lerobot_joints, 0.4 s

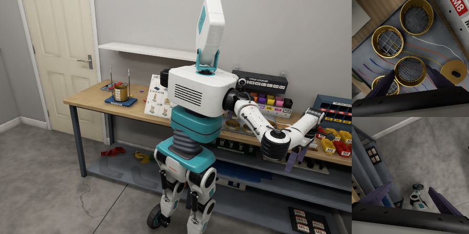R joints 94 137 -87 130 -89 96 -89, 130 -522 113, 0 0 -100, -99 13 0, 128. L joints 93 1 -105 61 -80 78 -37, 530 -13 49, 0 0 -100, 99 -11 0, 104. Torso joints 390. Base. Camera -881 -594 750, 69 56 -46, 65 -75 7
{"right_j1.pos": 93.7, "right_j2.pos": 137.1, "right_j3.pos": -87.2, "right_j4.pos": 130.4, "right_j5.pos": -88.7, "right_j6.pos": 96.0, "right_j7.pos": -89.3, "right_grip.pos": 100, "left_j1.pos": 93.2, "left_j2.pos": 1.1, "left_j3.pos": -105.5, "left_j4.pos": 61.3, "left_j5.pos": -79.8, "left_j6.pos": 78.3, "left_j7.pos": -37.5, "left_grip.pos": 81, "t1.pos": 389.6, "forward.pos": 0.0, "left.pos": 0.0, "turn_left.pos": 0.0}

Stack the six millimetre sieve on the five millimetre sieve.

{"right_j1.pos": 93.7, "right_j2.pos": 137.1, "right_j3.pos": -87.2, "right_j4.pos": 130.4, "right_j5.pos": -88.7, "right_j6.pos": 96.0, "right_j7.pos": -89.3, "right_grip.pos": 100, "left_j1.pos": 95.2, "left_j2.pos": 1.4, "left_j3.pos": -104.3, "left_j4.pos": 61.8, "left_j5.pos": -78.7, "left_j6.pos": 80.3, "left_j7.pos": -37.4, "left_grip.pos": 72, "t1.pos": 389.6, "forward.pos": 0.0, "left.pos": 0.0, "turn_left.pos": 0.0}
